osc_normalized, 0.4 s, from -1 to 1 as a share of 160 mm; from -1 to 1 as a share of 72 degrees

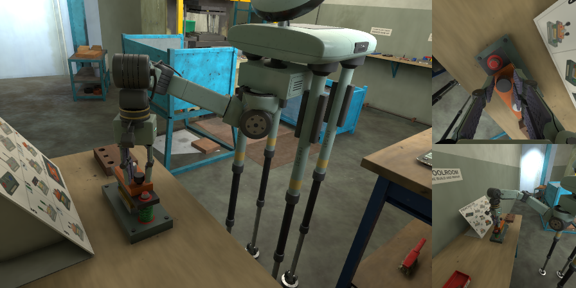R 695 5 142, 0 0 -100, 72 -70 0, 32. Base. Camera 1000 522 523, -67 -60 -44, -69 72 7

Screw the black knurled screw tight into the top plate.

[-0.005, -0.003, 0.003, -0.001, -0.001, 0.692, 0.46, 0.000, 0.000, 0.000]
